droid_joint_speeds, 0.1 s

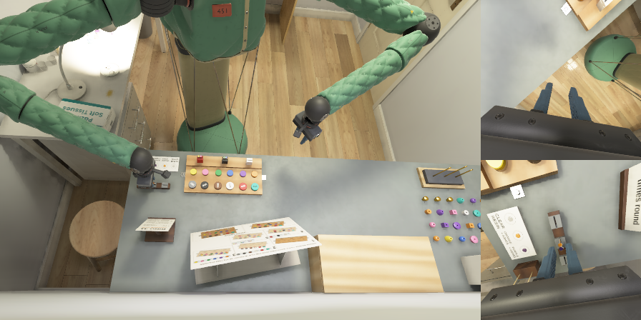R joints 65 83 -105 126 61 -60 -14, 459 -465 63, 0 0 -100, 91 -41 0, 20. L joints 79 51 -104 129 69 -77 2, 547 163 171, 0 0 -100, -98 -18 0, 32. Torso joints 839. Base. Camera 918 -396 1143, -34 26 -90, 41 91 10

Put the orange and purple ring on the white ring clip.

[-0.06, -0.06, -0.02, -0.06, -0.06, 0.06, 0.04, 0.82, 0.00, 0.00, 0.00, 0.00, 0.00, 0.00, 0.00, 0.71, 0.000, 0.000, 0.000, 0.00]
